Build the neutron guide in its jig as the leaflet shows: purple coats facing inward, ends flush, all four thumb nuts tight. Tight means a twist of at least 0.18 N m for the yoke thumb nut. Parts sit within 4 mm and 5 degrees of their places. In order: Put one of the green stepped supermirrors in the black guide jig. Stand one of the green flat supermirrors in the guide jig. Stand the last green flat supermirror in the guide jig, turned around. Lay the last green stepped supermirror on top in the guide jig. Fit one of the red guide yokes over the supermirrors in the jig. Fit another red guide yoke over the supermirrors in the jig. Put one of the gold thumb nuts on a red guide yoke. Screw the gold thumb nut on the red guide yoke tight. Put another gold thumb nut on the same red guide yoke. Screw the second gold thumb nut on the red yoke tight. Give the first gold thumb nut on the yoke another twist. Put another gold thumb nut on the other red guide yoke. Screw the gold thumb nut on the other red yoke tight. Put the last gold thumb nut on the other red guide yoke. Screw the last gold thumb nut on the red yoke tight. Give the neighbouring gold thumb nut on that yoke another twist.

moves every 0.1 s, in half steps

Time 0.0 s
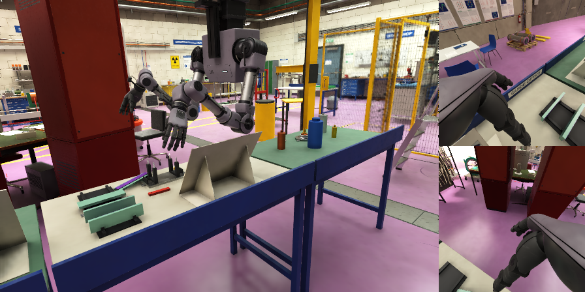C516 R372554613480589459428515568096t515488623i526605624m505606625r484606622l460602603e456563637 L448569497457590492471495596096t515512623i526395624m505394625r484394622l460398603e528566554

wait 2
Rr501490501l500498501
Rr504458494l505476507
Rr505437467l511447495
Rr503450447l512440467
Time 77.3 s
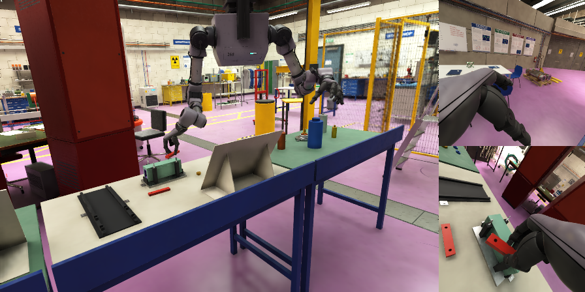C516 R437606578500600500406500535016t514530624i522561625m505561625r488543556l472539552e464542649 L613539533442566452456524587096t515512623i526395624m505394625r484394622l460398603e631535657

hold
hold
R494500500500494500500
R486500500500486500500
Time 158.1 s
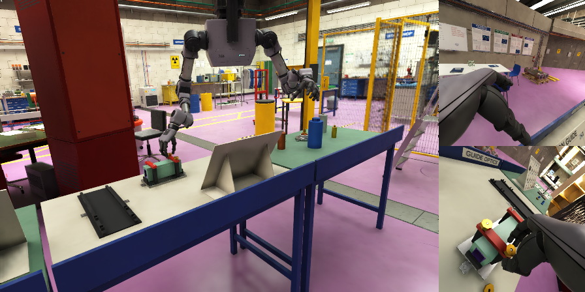C516 R429614602500600502448502415034t515522624i523571625m505571625r489540566l473538560e443535696 L600539568442566453457524587096t515512623i526395624m505394625r484394622l460398603e619535692

R500498500496386498500
R500498500496396498500
R500498500498406498500
R498498500498412498500
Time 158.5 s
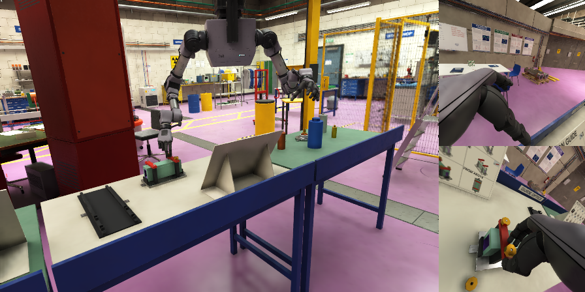C516 R429614602500600501516501401034t515522624i523571625m505571625r489540566l473538560e424526696 L600539568442566453457524587096t515512623i526395624m505394625r484394622l460398603e619535692

R498498498500412498500
R498498500500412500500
R500496498500408498500
R502496500500404498500
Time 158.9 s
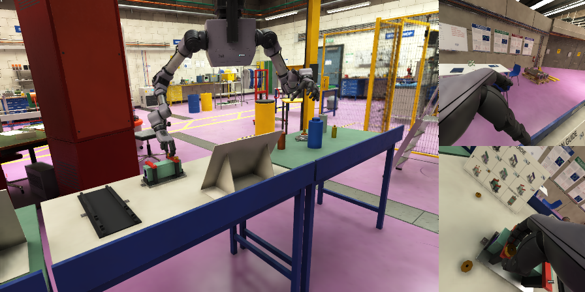C516 R428615602499600501571501429034t515522624i523571625m505571625r489540566l473538560e408519685 L600539568442566453457524587096t515512623i526395624m505394625r484394622l460398603e619535692

R500496498500396498500
R500496498500388498500
R500498498502384496500
R500498498502380498500
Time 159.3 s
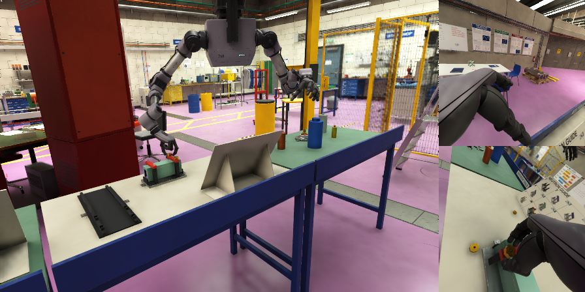C516 R428614602500600500600500500034t515522624i523571625m505571625r489540566l473538560e406522669 L600539568442566452456524587096t515512623i526395624m505394625r484394622l460398603e619535692

R500498500502382498500
R498500500502384500500
R498500498502394500500
R500500498502412502500t500499501
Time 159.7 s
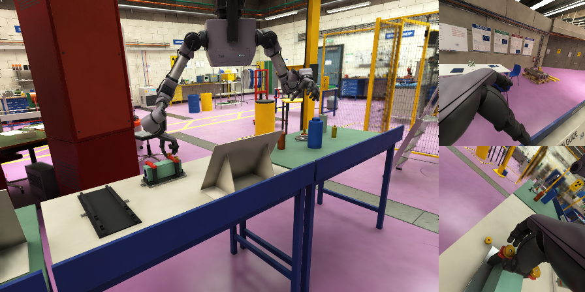C516 R428614602501600499572500569034t515522624i523571625m505571625r489540566l473538560e420535657 L600539568442566452456524587096t515512623i526395624m505394625r484394622l460398603e618535692

R500500500502436502500t500503501i500496500m500496500
R500500500502454502500t500504500i500495500m500495500
R500500498502470502500t500506500i500495500m500495500
R498500500500482502500t500506500i500495500m500495500
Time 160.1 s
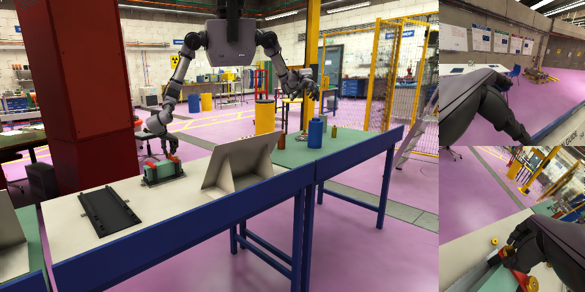C516 R428614602500600500549500587025t515526625i522566625m505566625r489540566l473538560e429540653 L600539568442566452457524587096t515512623i526395624m505394625r484394622l460398603e619535692

R500500500500490500500i500495500m500495500
Rt500499500i500495500m500495500
Ri500500499m500495500
Rt501511497i500496498m500496498r500500499l500500499
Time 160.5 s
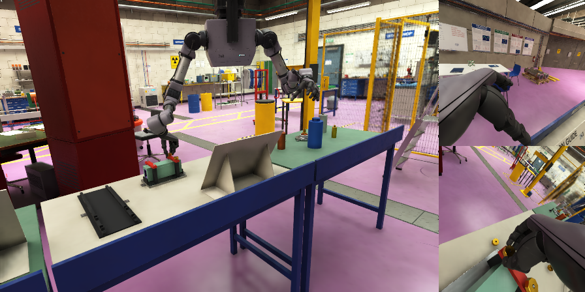C516 R428614602501600500546499589022t515526625i522563625m505561626r489540566l473538560e430540652 L600539568442566453457524587096t515512623i526395624m505394625r484394622l460398603e619535692

Rt502526492i499490497m500492496r500500497l500500498
R500500498500516500500m500492495l500500497
R500500500500538500500t503525491i499488496m500490495r500500497
R500500502500566500500t503526491i499487496m500490495r500500497l500500498
